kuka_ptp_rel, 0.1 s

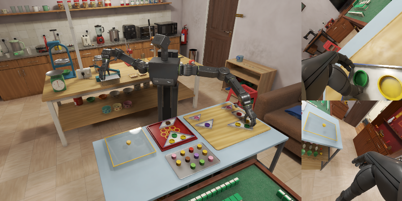R joints 53 117 -29 118 109 -69 13, 359 -439 333, 0 0 -100, 100 0 0, 81, tips 13 -10 103, 18 89 104, 3 90 105, -11 90 102, -24 88 86. L joints 106 98 -124 71 80 -36 22, 376 721 40, 0 0 -100, -77 -64 0, 45, tips 12 -10 105, 20 -68 105, 5 -68 105, -8 -34 55, -18 -33 50. Torso joints 666. Base. Camera 1651 340 934, -83 -25 -50, -27 96 -4

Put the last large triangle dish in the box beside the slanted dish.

L: PTP_REL {A1 -0.08, A2 0.19, A3 0.04, A4 0.51, A5 -0.56, A6 0.01, A7 0.59}
